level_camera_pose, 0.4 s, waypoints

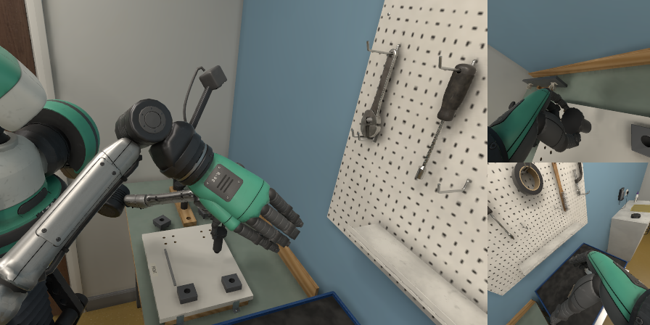R 62 277 431, 40 67 62, 77 13 -63, 96, tips 15 -12 123, 21 106 124, 4 106 125, -13 107 122, -28 104 102. L -6 720 926, -1 100 -1, -42 -1 -91, 31, tips 15 -14 124, 14 -77 125, 6 -45 62, -10 -43 56, -22 -42 51. Base. Camera 852, 5 44 90, 99 -11 0
R515569358540567562577513437096t500500500i500500500m500500500r500500500l500500500 L499680482499600499458499409031t500500500i500500500m500500500r500500500l500500500 B500500500

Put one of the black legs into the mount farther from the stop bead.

R515569358540567563577513437096 L510679460500600498457498410016t500479497i503520496l501501501
